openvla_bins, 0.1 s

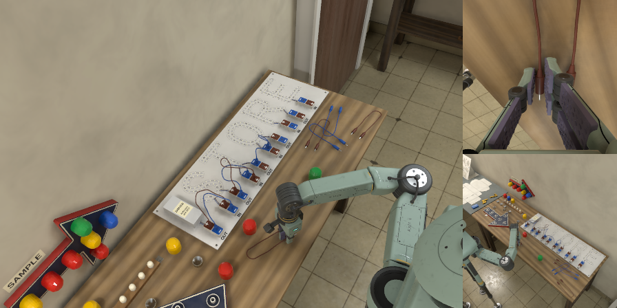R 190 280 1399, 9 62 78, -45 -67 59, 11. Base. Camera 2102, -8 -62 -78

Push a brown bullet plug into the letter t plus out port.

126 119 117 128 128 128 21 128 128 128
